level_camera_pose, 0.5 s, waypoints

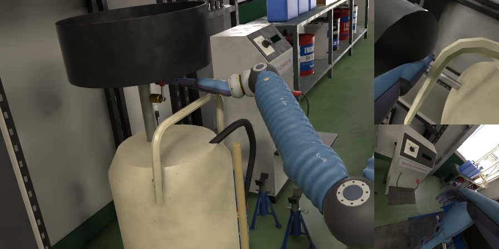R 766 236 1579, 0 100 0, -22 0 97, 116, tips 15 -27 139, 23 111 142, 6 111 142, -11 111 137. L -43 381 1053, -69 72 -1, 68 64 -36, 31, tips 62 -120 84, 27 -161 111, 8 -171 119, -5 -165 108. Camera 1223, -4 36 93, 99 12 0
R691559645500600500478500597116t500500500i500500500m500500500r500500500 L489595513431572499568564464031t500500500i500500500m500500500r500500500

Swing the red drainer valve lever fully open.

R692559645500600500478500597116 L500596514437574523569567471032m496499499r466505503
